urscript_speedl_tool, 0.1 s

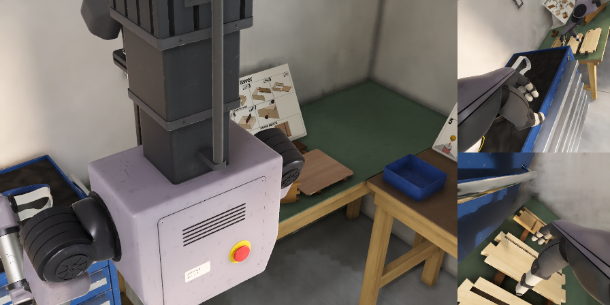R -215 1224 1452, 0 100 0, -59 0 80, 93, tips 15 -8 124, 25 99 125, 5 102 125, -16 100 121, -39 98 106. L -529 1007 1076, 0 100 0, -1 0 -100, 35, tips 15 -22 124, 23 -72 125, 5 -72 125, -13 -71 122, -33 -72 110. Base. Camera 1281, 0 55 83, 100 -1 0

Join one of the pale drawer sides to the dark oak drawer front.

speedl(in_tool([0.001, -0.001, 0.080, 0.00, 0.00, 0.00]), a=5) # right
rq_move(17) # right
set_thumb([0.000, 0.000, 0.000]) # right
set_index([-0.005, -0.013, -0.004]) # right
set_middle([0.000, -0.024, 0.000]) # right
set_ring([0.000, -0.038, 0.000]) # right
set_little([0.004, -0.021, 0.008]) # right
speedl(in_tool([0.000, 0.000, 0.000, 0.00, 0.00, 0.00]), a=5) # left
rq_move(164) # left
set_thumb([0.000, 0.000, 0.000]) # left
set_index([0.000, 0.000, 0.000]) # left
set_middle([0.000, 0.000, 0.000]) # left
set_ring([0.000, 0.000, 0.000]) # left
set_little([0.000, 0.000, 0.000]) # left
set_base([0.000, 0.000, 0.00])
